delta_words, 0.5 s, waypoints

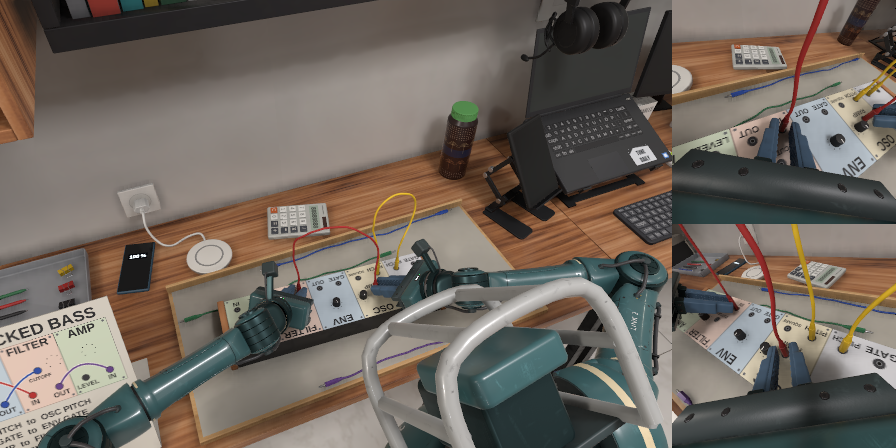R 94 830 636, -70 56 45, 53 0 85, 15. L -79 832 622, 24 56 79, 96 0 -29, 15. Base. Camera 919, 0 71 70, 100 0 0

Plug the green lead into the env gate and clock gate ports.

R right 84 up 94 near 7 tipnear 1 ccw 6 tipright 13 L left 37 up 37 near 62 tipnear 10 cw 5 tipleft 9 B500500500
